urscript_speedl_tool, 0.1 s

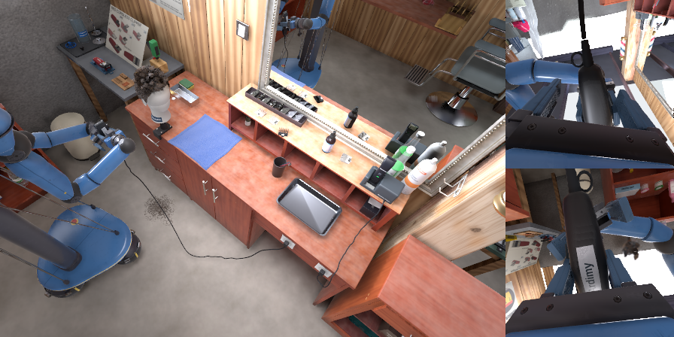R -694 1131 948, -74 33 58, -62 0 -79, 51. L -691 1179 937, 73 -29 -62, 53 -33 78, 94. Base. Camera 2095, 6 83 56, 100 -7 0

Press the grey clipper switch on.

speedl(in_tool([0.000, 0.000, 0.000, 0.00, 0.00, 0.00]), a=5) # right
rq_move(142) # right
speedl(in_tool([-0.015, -0.035, 0.026, 0.00, 0.00, 0.00]), a=5) # left
rq_move(1) # left
set_base([0.000, 0.000, 0.00])
